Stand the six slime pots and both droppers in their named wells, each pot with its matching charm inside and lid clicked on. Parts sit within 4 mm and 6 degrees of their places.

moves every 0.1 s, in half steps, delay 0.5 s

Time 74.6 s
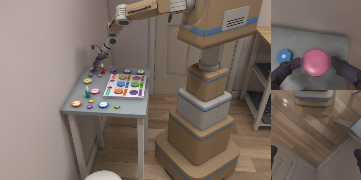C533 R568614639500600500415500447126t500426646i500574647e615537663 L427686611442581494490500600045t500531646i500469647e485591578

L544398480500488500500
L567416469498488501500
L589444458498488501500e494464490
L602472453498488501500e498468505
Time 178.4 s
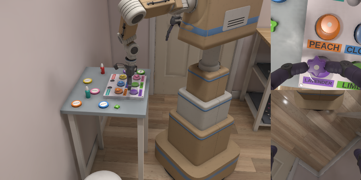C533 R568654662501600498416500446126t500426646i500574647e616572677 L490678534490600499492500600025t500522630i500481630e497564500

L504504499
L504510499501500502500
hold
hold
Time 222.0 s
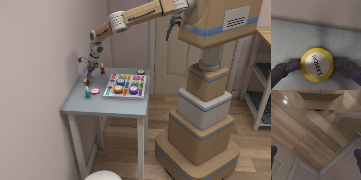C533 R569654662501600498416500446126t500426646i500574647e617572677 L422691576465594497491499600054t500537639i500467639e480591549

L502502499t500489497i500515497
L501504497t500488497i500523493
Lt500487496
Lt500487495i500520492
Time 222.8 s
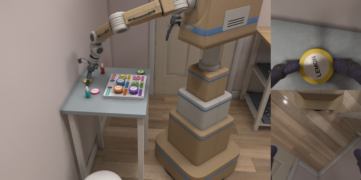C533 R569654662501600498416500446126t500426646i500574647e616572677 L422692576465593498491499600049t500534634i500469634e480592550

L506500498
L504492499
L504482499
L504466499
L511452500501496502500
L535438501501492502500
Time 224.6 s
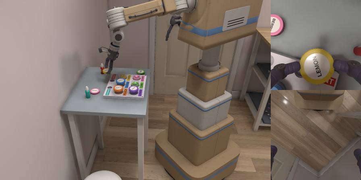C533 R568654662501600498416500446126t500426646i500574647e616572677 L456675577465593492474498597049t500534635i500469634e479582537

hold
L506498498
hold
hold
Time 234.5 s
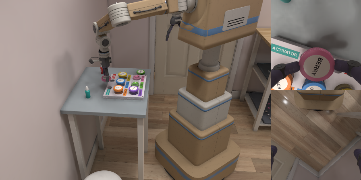C533 R568654662501600498416500446126t500426646i500574647e617572677 L458676556499600499473500596048t500534634i500469634e483574521

L596508546
L577514536
L552518522
L528512510
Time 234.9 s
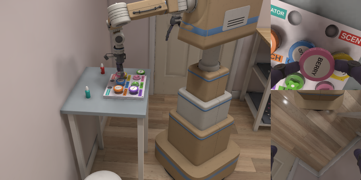C533 R568654662501600498416500446126t500426646i500574647e616572677 L478676566499600499473501596048t500534634i500469634e482575523

L512504502
hold
hold
hold
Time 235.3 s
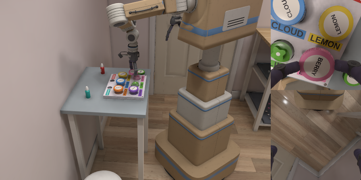C533 R568654662501600498416500446126t500426646i500574647e616572677 L496678575500600499473501596048t500534634i500469634e479578534

L502500499
L501504497503500501500
L503506497
L504504499
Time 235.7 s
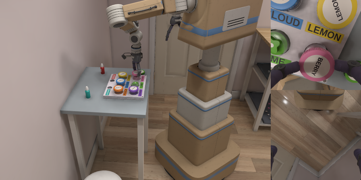C533 R568654662501600498416500446126t500426646i500574647e616572677 L499680576500600499473501596048t500534634i500469634e479580537

L502504499
L503504501
L502506499
L502504499t500487497i500519492
L502502499
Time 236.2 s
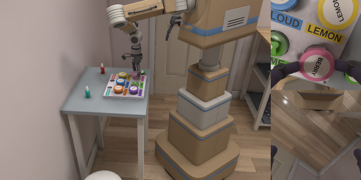C533 R568654662501600498416500446126t500426646i500574647e616572677 L499681576500600500473500596048t500534634i500469634e479581537

hold
hold
hold
L502494499t500493498i500510497
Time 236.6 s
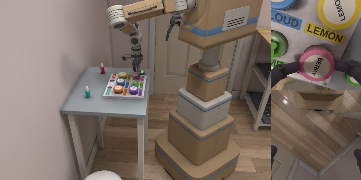C533 R568654662501600498416500446126t500426646i500574647e616572677 L499683576500600500473500596048t500534634i500469634e479581537

L502492499t500500499i500501500
Lt500502503i500498504
Lt500504506i500497507
Lt500506507i500495508
L504494499t500504504i500494505
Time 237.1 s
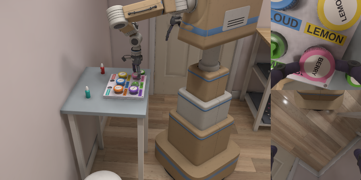C533 R568654662501600498416500446126t500426646i500574647e616572677 L499684576500600500473500596048t500534635i500470633e479582537

L504476499
L504458505500498500500
L512452534500494500500i500498500
L520460565500490500500t500500499
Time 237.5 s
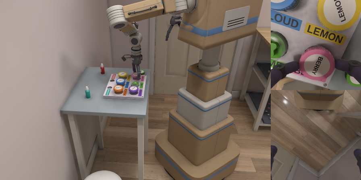C533 R568654662501600498416500446126t500426646i500574647e616572677 L499683576500600500473500596055t500537638i500467637e479581537

L526476587498488501500
L526496593498486501500
L527524584500486500500e510520600
L524546570500486500500
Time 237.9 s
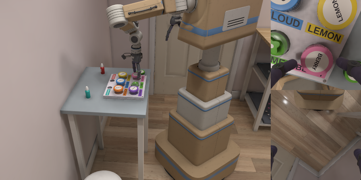C533 R568654662501600498416500446126t500426646i500574647e616572677 L499679576500600501473499596064t500541642i500461642e479580536

L514552542500490500500
L509548518500492500500
L503526503
L502508499
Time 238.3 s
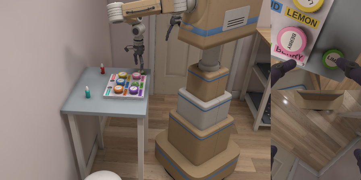C533 R568654662501600498416500446126t500426646i500574647e616572677 L503674592500600500465500594065t500541641i500460642e478581553

hold
hold
L504512500t500498498i500502497
L504526499503500501500t500495500i500506499
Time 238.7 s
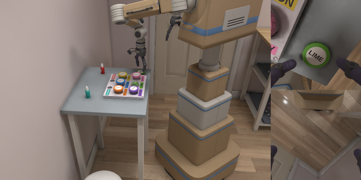C533 R568654662501600498416500446126t500426646i500574647e616572677 L506685602500600499457501590065t500541641i500460642e480587565

L502526499t500499499i500501497
L502516499t500497500i500505499
L502506499t500491498i500513497
Lt500500499i500501500
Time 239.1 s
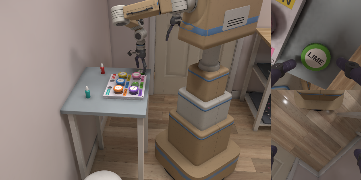C533 R568654662501600498416500446126t500426646i500574647e616572677 L506686602500600499457501590065t500541641i500460642e481588565

Lt500503499i500494500
L503500497t500504499i500493500
Lt500503499i500493500
Lt500499497i500502492
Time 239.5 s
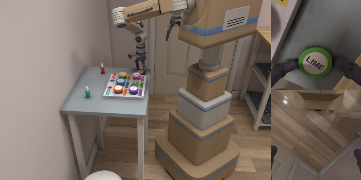C533 R568654662501600498416500446126t500426646i500574647e616572677 L506691602500600500457499590058t500538640i500464639e482591566

L503502497t500489494i500505497
L504504499t500492499i500509499
L504504499503500501500t500489497i500515497
L502502499t500488496i500523492
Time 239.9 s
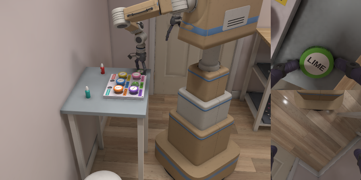C533 R568654662501600498416500446126t500426646i500574647e616572677 L506691603500600501457499590057t500538638i500465638e482591565

L502504499t500487495
Li500520493
hold
Li500518494
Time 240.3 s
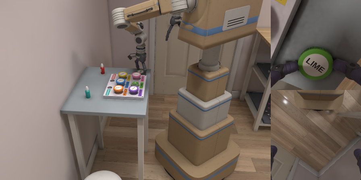C533 R568654662501600498416500446126t500426646i500574647e616572677 L506692602500600501457499590051t500533635i500466635e482591565

hold
hold
L502492499
L502482499
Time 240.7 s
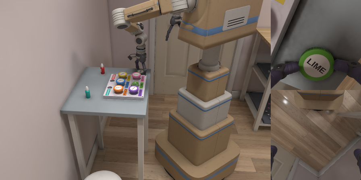C533 R568654662501600498416500446126t500426646i500574647e616572677 L506693603499600502457498590049t500534634i500469633e482592565

L502464499
L501450493
L499432470
L492424443
L486438415
L483458397497500499500
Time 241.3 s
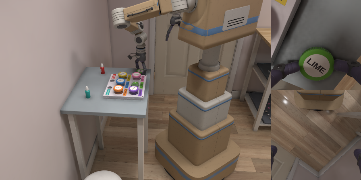C533 R568654662501600498416500446126t500426646i500574647e616572677 L506691602499600502457498590049t500534634i500469634e482591565

L481480389
L481494387
L481504387
L483512393
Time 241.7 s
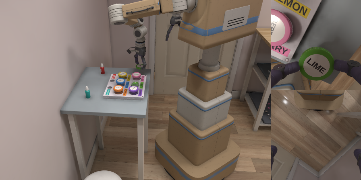C533 R568654662501600498416500446126t500426646i500574647e616572677 L505678595499600502457498590049t500534634i500469634e479584558

L487522415497500499500
L491526445
L497518475
hold
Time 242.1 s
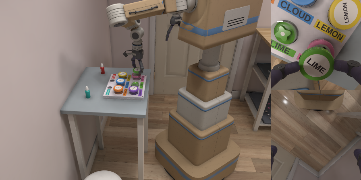C533 R568654662501600498416500446126t500426646i500574647e616572677 L500675572500600501457499590049t500534634i500469634e479578533

Li500519493
hold
hold
L504500499
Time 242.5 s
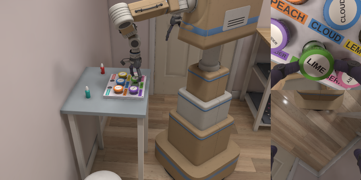C533 R568654662501600498416500446126t500426646i500574647e616572677 L498680556500600500457500590049t500534634i500469634e485574516

L503504497
L501506497
L502506499
L503506501
L503504501501500502500
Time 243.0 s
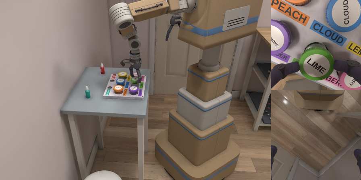C533 R568654662501600498416500446126t500426646i500574647e616572677 L498680556500600500457500590049t500534634i500469634e485574516

L504504499
L504504499
hold
hold
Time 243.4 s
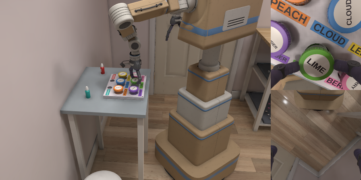C533 R568654662501600498416500446126t500426646i500574647e616572677 L498682556500600500457500590049t500534634i500469634e485575517

hold
L502494499t500493499i500510497
L502492499t500499500i500501500
Lt500502503i500498504
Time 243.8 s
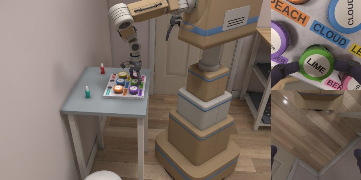C533 R568654662501600498416500446126t500426646i500574647e616572677 L498683556500600500457499590049t500534634i500469634e485575518

Lt500503505i500497507
Lt500506507i500495508
L504494500t500505504i500495505
L504474499t500502501i500496501
L502456499
L502466499
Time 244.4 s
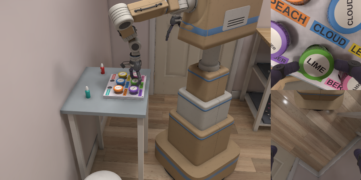C533 R568654662501600498416500446126t500426646i500574647e616572677 L497683556500600500457500590052t500536636i500467635e485575517

L502486499
L502496499
hold
Lt500498498i500505492
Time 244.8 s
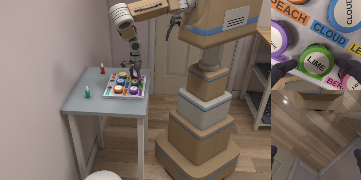C533 R568654662501600498416500446126t500426646i500574647e616572677 L498681556500600500457499590063t500541642i500461642e485575516

L504492505t500491492i500512489
L504488511t500489490i500511491
L504488520t500492492i500510496
L504490526t500496496i500509499
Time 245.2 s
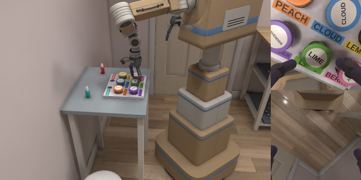C533 R568654662501600498416500446126t500426646i500574647e616572677 L498677556500600500457499590064t500540641i500460642e486573515

L506494532t500498499i500513500
L506494532t500497499i500513499
L504496533t500493500i500508500
L506496532t500487500i500506500
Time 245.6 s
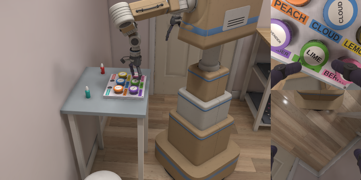C533 R568654662501600498416500446126t500426646i500574647e616572677 L498676558500600500457499590042t500530632i500472631e486573515

L506498532t500489500i500503500
L506500530t500490500e487502542
L504504531t500502499i500505498e487502544
L503506529t500499500i500501500e491508538
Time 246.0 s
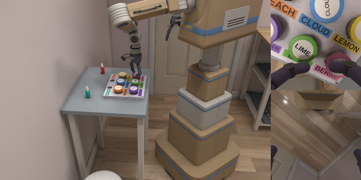C533 R568654662501600498416500446126t500426646i500574647e616572677 L498675565500600501457499590022t500525630i500486631e482576522

L506512526t500499499i500504498
L506516521t500492496i500509494
L505516513500500500500t500499499i500501499
L504514505t500499501i500495502
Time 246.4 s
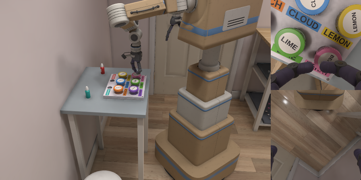C533 R568654662501600498416500446126t500426646i500574647e616572677 L499675571500600500457500590008t500513630i500489631e480577528

L502512499
L502512499i500496502
L502514499
L502514499
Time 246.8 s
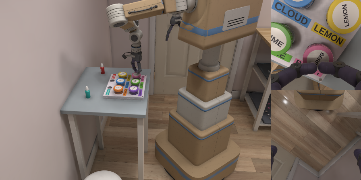C533 R568654662501600498416500446126t500426646i500574647e616572677 L499679576500600500457500590000t500510628i500496627e479579535

L502516499t500501501
L504518499
L504516499t500498500i500505499
Lt500494498i500511496
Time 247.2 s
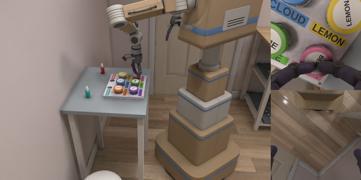C533 R568654662501600498416500446126t500426646i500574647e616572677 L499682576500600500457500590005t500511629i500490630e479581537

Lt500491497i500515494
hold
L504506494t500495500i500509497
L504488494t500497501i500505499
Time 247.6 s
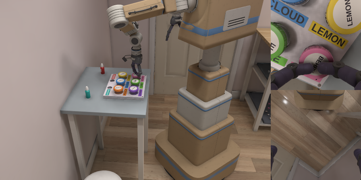C533 R569654662501600498416500446126t500426646i500574647e616572677 L499683576500600500457499590005t500510627i500489627e479581537

L504470488t500502504i500498503
L499468460t500506504i500493504
L496478426
L494496403i500495502
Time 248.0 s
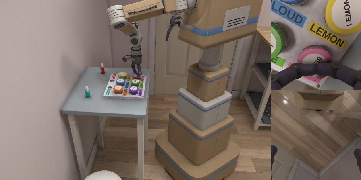C533 R568654662501600498416500446126t500426646i500574647e616572677 L499683577500600501457499590000t500507625i500495625e479582538

L493506406
L496506441
L498502479
L502498499
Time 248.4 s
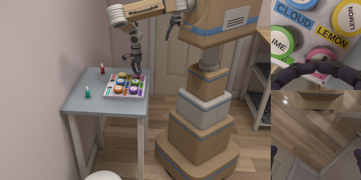C533 R568654662501600498416500446126t500426646i500574647e616572677 L499679571500600500457500590003t500511629i500491629e479579533

hold
L502498499t500494500i500504500
L504510499
L504522499t500495500i500505500
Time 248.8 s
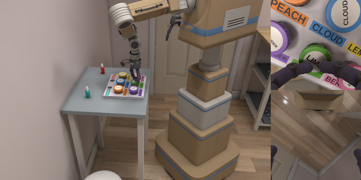C533 R568654662501600498416500446126t500426646i500574647e616572677 L497680556500600500457500590009t500513630i500488630e485575517

L503522501t500496500i500505500
L504522499
L503520497
L503516497
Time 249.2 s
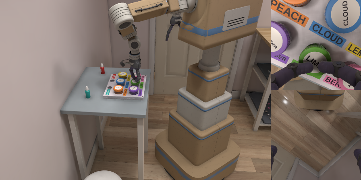C533 R568654662501600498416500446126t500426646i500574647e616572677 L497681556500600500457500590004t500510630i500489630e485575517

L503496497i500502503
L501476491
L499472460t500501501i500501501
L496478426t500496497i500508496
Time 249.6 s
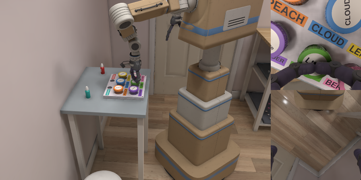C533 R569654662501600498416500446126t500426646i500574647e616572677 L497683557499600500457499590000t500506627i500492628e485575518

L495494407t500491494i500514491e546466428
L493506408t500488492i500518488e543472442
L494506442i500517488e525488466
hold
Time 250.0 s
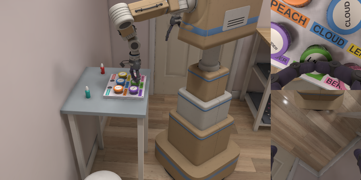C533 R568654662501600498416500446126t500426646i500574647e616572677 L497680553500600500457500590000t500506631i500492631e487573513

hold
Lt500492495i500513492
L504500499t500497497i500506496
L504510499t500500499i500502498
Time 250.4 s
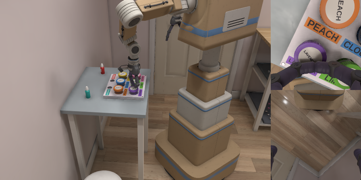C533 R569654662501600498416500446126t500426646i500574647e617572677 L495680537500600500457500590000t500505630i500494631e494568503

L504522499t500500499
L502522499498500501500i500501499
L502522499t500498499i500505498
Lt500493498i500511496
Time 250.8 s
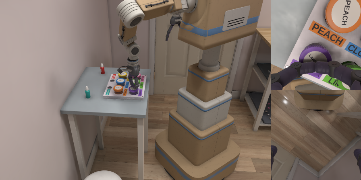C533 R568654662501600498416500446126t500426646i500574647e616572677 L495680537500600500457500590000t500505630i500494631e496567501

L501514497t500490496i500517492
L501492497t500490497i500517493
L495472498
L462470502
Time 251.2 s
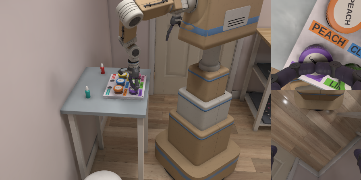C533 R569654662501600498416500446126t500426646i500574647e616572677 L495683537499600499457500590000t500506627i500493628e494568503

L426478510t500490494i500516490
L404496513
L405506514
L439506509
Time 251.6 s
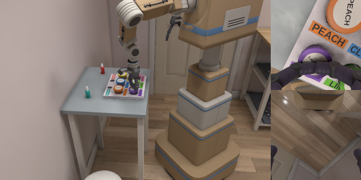C533 R568654662501600498416500446126t500426646i500574647e616572677 L495682536500600499457501590000t500505628i500494629e494568503

L477500503
Lt500492494i500514491
Lt500496497i500508495
Lt500501500i500501500
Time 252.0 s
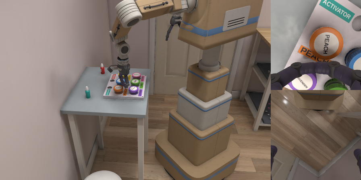C533 R568654662501600498416500446126t500426646i500574647e616572677 L479680538500600499457501590000t500505629i500494629e493568504

Lt500501500i500500499
L502504499i500500499
L502516499i500501499
L502522499502500499500
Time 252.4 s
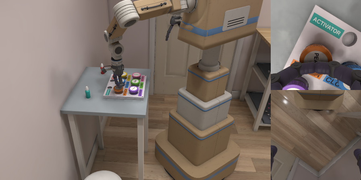C533 R568654662501600498416500446126t500426646i500574647e617572677 L474680539500600499457500590000t500505629i500494629e491569507

L502520499
L502520499t500496499i500508497
Lt500492497i500514494
L503504497t500490497i500516493
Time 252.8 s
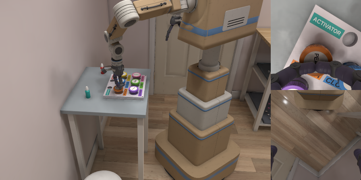C533 R568654662501600498416500446126t500426646i500574647e616572677 L474681539500600499457501590000t500507629i500493630e491569507

L503480497
L505470517
L510472556i500516491
L515486587t500490494
